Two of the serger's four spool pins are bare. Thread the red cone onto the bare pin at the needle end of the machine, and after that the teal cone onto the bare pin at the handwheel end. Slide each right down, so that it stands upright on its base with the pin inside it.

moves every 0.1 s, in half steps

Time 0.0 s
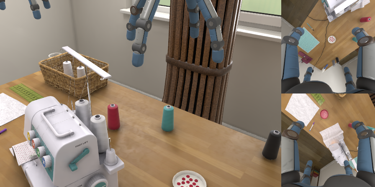C530 R398548475500600500578500437196t500390679i609500679m500609679r391500679e401492579 L516548386500600500422500563195t500610679i610500679m500390679r390500679e500491488

R504498502 L503500500i499500500m500501500r501500500
L505502494494498502500t500494500i494500500m500506500r506500500
L511506485482494505500t500488500i488500500m500512500r512500500
R504498499 L514510475470488509500t500489500i489500500m500512500r512500500
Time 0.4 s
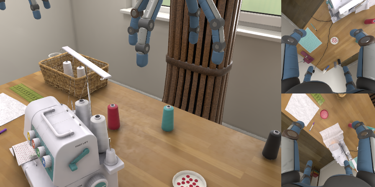C530 R398548475500600500578500437196t500390679i609500679m500609679r391500679e401492579 L517549383497600491420504560181t500601679i600500679m500400679r400500679e499492490

L515516465461484510500t500492500i489500500m500511500r511500500
L516520460454482511500t500494500i489500500m500511500r511500500e478546545
L517522459449480514500t500495500i489500500m500511500r511500500e476556553
L519524457445480516500t500494500i489500500m500511500r511500500e478568555
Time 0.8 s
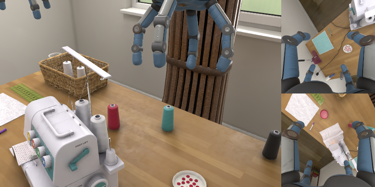C530 R398548475500600500578500437196t500390679i609500679m500609679r391500679e401492579 L519553373492589456412514545159t500592679i587500679m500413679r413500679e494501501

L519526457447480518500t500493500i489500500m500511500r511500500
L518528460448482520500t500492500i489500500m500511500r511500500
L517528461448482520500t500491500i489500500m500511500r511500500
L516528467449482521500t500491500i488500500m500512500r512500500
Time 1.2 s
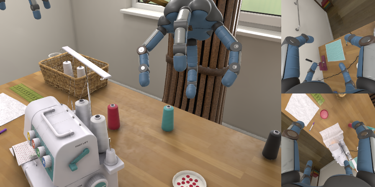C530 R398548475500600500578500437196t500390679i609500679m500609679r391500679e401492579 L522558362489564424404514525136t500582679i574500679m500427679r427500679e491519511

L514528471452486522500t500491500i495500500m500505500r505500500
L516528474453488523500t500491500i495500500m500505500r505500500
L516530477456488524500t500491500
L511530480457490523500t500500499e537632528
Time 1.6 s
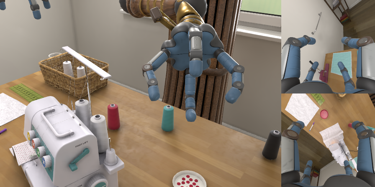C530 R398548475500600500578500437196t500390679i609500679m500609679r391500679e401492579 L524563356489534406401503513118t500571679i568500679m500433679r433500679e495547518

L508530484460492523500t500491499i484500498m500516498r516500498e546628524
L509528489463494524500t500496500i499500500m500501500r501500500
L510528493464496523500t500490500i491500499m500509499r509500499
L508530494467496523500t500501500i507500500m500493500r493500500e582630516
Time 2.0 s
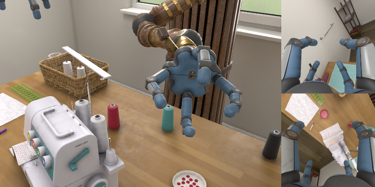C530 R398548475500600500578500437196t500390679i609500679m500609679r391500679e401492579 L526568353490505401401488509104t500564679i560500678m500440678r440500678e507575523

L504528499469498522500t500502500m500494500r494500500e582612513
L503528505473500521500e585602509
L505528507476502522500e596600504
L503526508477502519500e608596497
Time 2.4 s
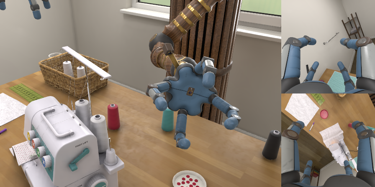C530 R398548475500600500578500437196t500390679i609500679m500609679r391500679e401492579 L526572354492484402404474512113t500567679i566500678m500434679r434500679e525597526

L504524512481504518500
L503522515484504519500
L502518516483504517500
L498522518484506519500
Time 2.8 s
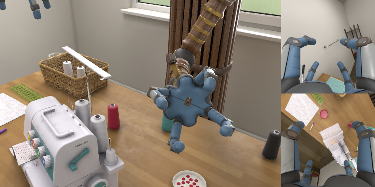C530 R398548475500600500578500437196t500390679i609500679m500609679r391500679e401492579 L526577357492470405409463519114t500567679i566500678m500434679r434500679e550615526

L498528528485508520500
L496530539486510525500
L495530545486512525500
L492532562488516528500
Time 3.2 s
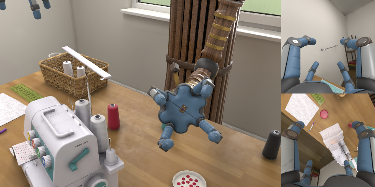C530 R398548475500600500578500437196t500390679i609500679m500609679r391500679e401492579 L524584366491459409420449531114t500567679i566500678m500434679r434500679e576624522

L487538582491520536500
L482536596496524537500
L483532598501524533500
L483530598505522531500e595496479
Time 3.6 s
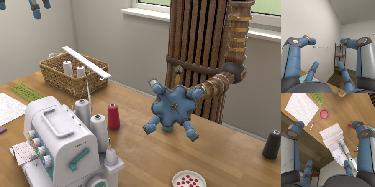C530 R398548475500600500578500437196t500390679i609500679m500609679r391500679e401492579 L520592387486456411443430544114t500567679i566500678m500434679r434500679e606627518

L479530603509524530500
L475530608515524531500
L475528610517524532500
L473526612519524531500
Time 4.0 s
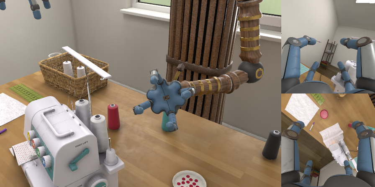C530 R398548475500600500578500437196t500390679i609500679m500609679r391500679e401492578 L514601411479463410470414542114t500567679i566500678m500433679r434500679e624624515

L472526610522522528500e534492493
L474526609525522529500e524494493
L472526610525522529500e516496498
L471526608527520528500e507498500
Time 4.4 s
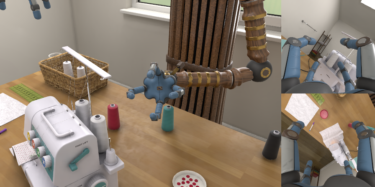C530 R398548475500600500578500437196t500390679i609500679m500609679r391500679e401492578 L508609435470476408496404527114t500567679i566500678m500433679r434500679e632622514

L469528610530520528500e501500502
L469528610531518530500e495502503
L469528610532518529500e489504505
L468530608532518529500e486506508
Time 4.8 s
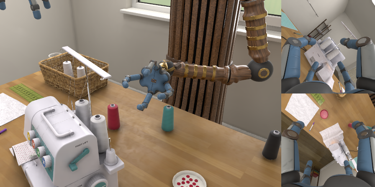C530 R398548475500600500578500437196t500390679i609500679m500609679r391500679e401492578 L502617460461491408519402502114t500567679i566500678m500433679r434500679e633622514

L469534605534516527500e480506509
L466538602534514527500e475506510
L465542600534514527500e474508511
L466548597534514527500e475510513
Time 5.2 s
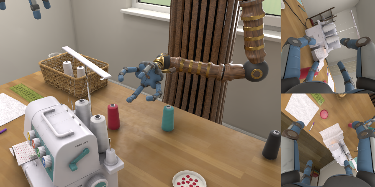C530 R398548475500600500578500437196t500390679i609500679m500609679r391500679e401492578 L494628483451505413538411474114t500567679i566500678m500433679r434500679e629623515

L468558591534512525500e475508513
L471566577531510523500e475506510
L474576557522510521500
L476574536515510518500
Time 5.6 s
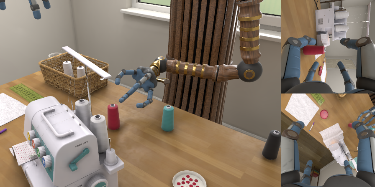C530 R398548475500600500578500437196t500390679i609500679m500609679r391500679e401492578 L487644498443512419550427454114t500567679i566500678m500433679r434500679e624625518

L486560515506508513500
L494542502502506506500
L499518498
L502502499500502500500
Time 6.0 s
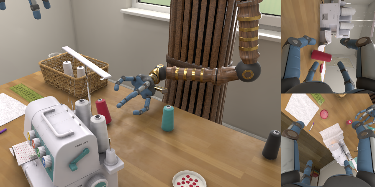C530 R398548475500600500578500437196t500390679i609500679m500609679r391500679e401492578 L485652499440510421552430452114t500567679i566500678m500433679r434500679e623625519

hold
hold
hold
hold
